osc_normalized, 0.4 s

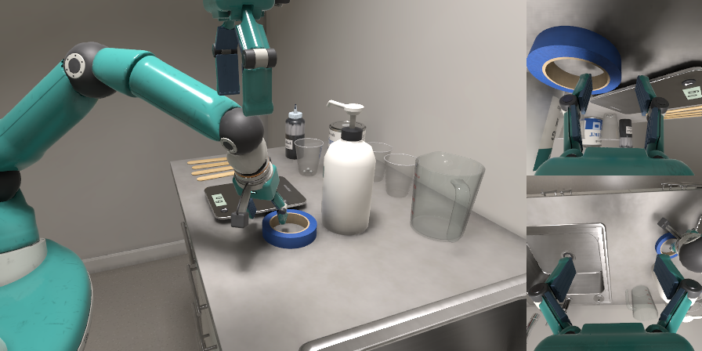R 474 -246 324, 0 0 -100, 0 100 0, 96. L 585 3 40, 30 36 -88, -77 64 0, 56. Camera 380 -588 396, 29 87 -40, 95 -33 -2

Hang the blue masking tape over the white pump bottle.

[0.000, 0.000, 0.000, 0.000, 0.000, 0.000, -1.00, 0.015, 0.013, -0.058, 0.000, 0.000, 0.000, -0.17]
